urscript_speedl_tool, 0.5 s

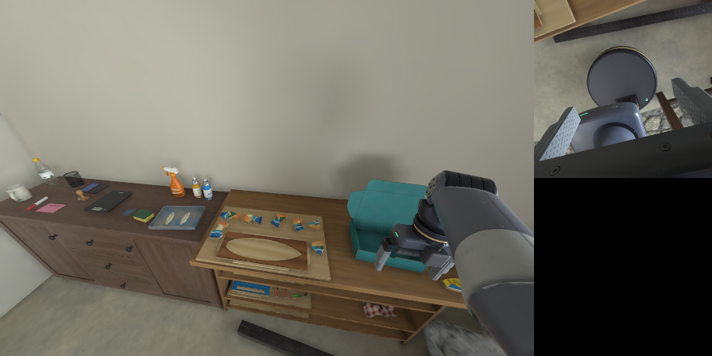R 332 409 252, 0 100 0, 98 0 -19, 110. Base. Camera 733, 0 52 85, 100 0 0

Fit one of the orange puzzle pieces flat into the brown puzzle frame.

speedl(in_tool([0.004, -0.005, 0.001, 0.00, 0.00, 0.00]), a=5)
rq_move(0)
set_base([0.074, 0.198, 0.013])
